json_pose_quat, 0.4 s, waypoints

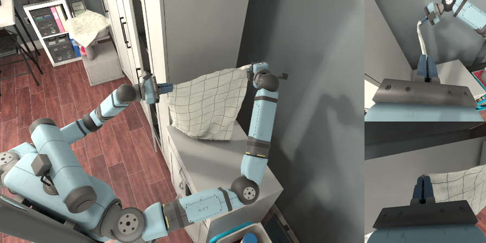R 795 -488 1386, 81 45 -37, -28 -26 -93, 2. L 551 -206 1385, 61 -79 -6, -75 -55 -36, 2. Camera -128 -565 2162, 55 25 -79, 40 -92 -1
{"right": {"position": [0.795, -0.488, 1.386], "rotation": [0.471, -0.732, 0.386, -0.306], "gripper": 0.002}, "left": {"position": [0.551, -0.206, 1.385], "rotation": [0.185, 0.585, -0.434, 0.660], "gripper": 0.002}}

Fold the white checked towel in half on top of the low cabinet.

{"right": {"position": [0.839, -0.448, 1.472], "rotation": [0.486, -0.704, 0.392, -0.339], "gripper": 0.000}, "left": {"position": [0.583, -0.174, 1.472], "rotation": [0.227, 0.631, -0.346, 0.656], "gripper": 0.000}}
